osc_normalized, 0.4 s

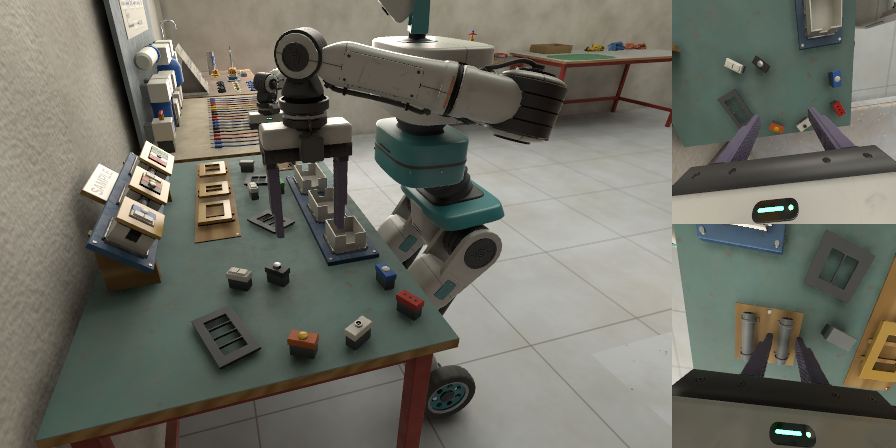R 412 -358 22, 0 0 -100, 100 3 0, 42. L 429 420 188, 0 0 -100, -100 -3 0, 88. Base. Camera 531 987 508, -22 -85 -49, -97 25 -1

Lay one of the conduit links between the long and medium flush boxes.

[-0.001, 0.000, -0.004, 0.000, 0.000, 0.000, 0.97, 0.000, 0.000, 0.000, 0.000, 0.000, 0.000, -0.37, 0.000, 0.000, 0.000]
